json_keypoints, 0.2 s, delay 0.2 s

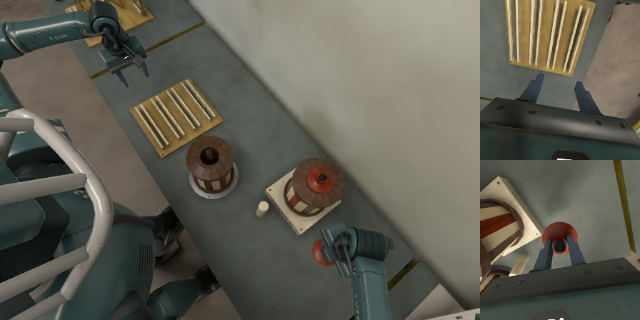R 477 -282 150, 1 0 -100, -28 -96 0, 29. L 322 463 199, 0 0 -100, -100 1 0, 61. Base. Camera 256 -169 871, 24 30 -93, 81 -58 2
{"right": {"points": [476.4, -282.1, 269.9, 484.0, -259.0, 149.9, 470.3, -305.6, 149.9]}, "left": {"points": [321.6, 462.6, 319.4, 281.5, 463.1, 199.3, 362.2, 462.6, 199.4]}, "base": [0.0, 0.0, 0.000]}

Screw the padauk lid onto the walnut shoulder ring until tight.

{"right": {"points": [438.1, -196.7, 317.2, 436.5, -186.7, 197.3, 439.7, -206.5, 197.2]}, "left": {"points": [321.4, 463.0, 319.4, 281.5, 463.4, 199.3, 362.1, 462.9, 199.5]}}
